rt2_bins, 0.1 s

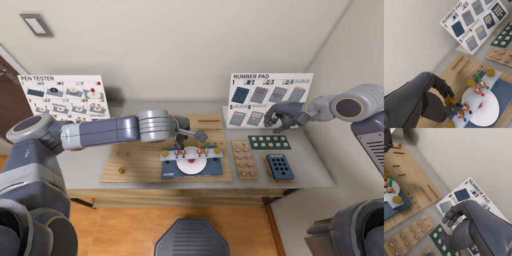R 439 -294 261, 0 0 -100, 93 38 0, 18, tips 15 30 124, 24 64 125, 6 63 126, -10 41 66, -22 39 59. L 417 34 217, 0 0 -100, -96 28 0, 14, tips 15 -31 125, 24 -58 125, 6 -62 126, -10 -43 56, -22 -42 51. Base. Head 0 52. Camera 109 -1 676, 62 0 -79, 0 -100 0

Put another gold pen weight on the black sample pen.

0 128 128 128 128 128 128 208 128 128 128 128 128 128 128 128 128 128 128 128 128 128 128 128 128 128 128 128 128 255 128 128 128 128 128 128 128 128 128 128 128 128 128 128 128 128 128 128 128 128
